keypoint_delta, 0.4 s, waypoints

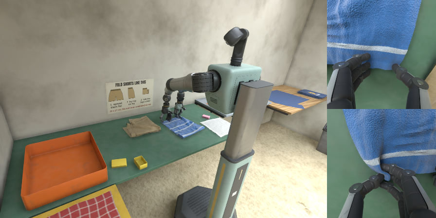R 204 811 1625, -3 100 -1, -78 -2 -63, 1, tips 0 -2 141, 23 6 144, 0 17 147, -23 -1 142. L 72 811 1515, 1 100 1, -79 2 -62, 50, tips 0 34 144, 23 -34 146, 0 -34 146, -23 -34 146. Base. Camera 830, 3 42 91, 100 -7 0

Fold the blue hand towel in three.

R500503500499500497506500502t500514492i500494498m500484494r500500500 L500504500532500525470502476t500477494i500515498m500515498r500514498 B500500500
